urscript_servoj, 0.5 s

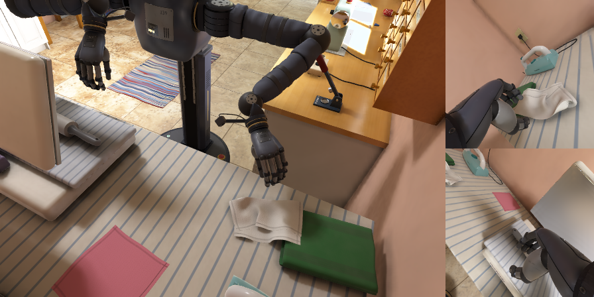R joints 96 23 -78 119 65 -90 75, 450 21 232, 0 1 -100, 94 35 0, 40, tips 15 19 124, 21 74 125, 4 75 126, -13 75 122, -28 77 109. L joints 89 97 -112 119 8 -63 95, 459 575 96, 29 37 -88, -69 -56 -46, 40, tips 15 -20 124, 21 -74 125, 4 -74 125, -12 -75 122, -27 -76 110. Torso joints 656. Camera 956 652 723, -63 -27 -73, -44 90 4
servoj([1.6700, 0.4004, -1.3640, 2.0831, 1.1428, -1.5727, 1.3020]) # right
rq_move(148) # right
set_thumb([0.015, 0.019, 0.124]) # right
set_index([0.021, 0.074, 0.125]) # right
set_middle([0.004, 0.075, 0.126]) # right
set_ring([-0.013, 0.075, 0.122]) # right
set_little([-0.028, 0.077, 0.109]) # right
servoj([1.5521, 1.6975, -1.9477, 2.0794, 0.1311, -1.0916, 1.6494]) # left
rq_move(150) # left
set_thumb([0.015, -0.020, 0.124]) # left
set_index([0.021, -0.074, 0.125]) # left
set_middle([0.004, -0.074, 0.125]) # left
set_ring([-0.012, -0.075, 0.122]) # left
set_little([-0.027, -0.076, 0.110]) # left
set_torso([0.656])

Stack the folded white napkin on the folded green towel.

servoj([1.6686, 0.4011, -1.3654, 2.0840, 1.1406, -1.5717, 1.3023]) # right
rq_move(149) # right
set_middle([0.004, 0.075, 0.125]) # right
servoj([1.6526, 1.8283, -1.8927, 1.8885, 0.4697, -0.8573, 1.3636]) # left
rq_move(149) # left
set_thumb([0.015, -0.019, 0.124]) # left
set_little([-0.027, -0.077, 0.110]) # left
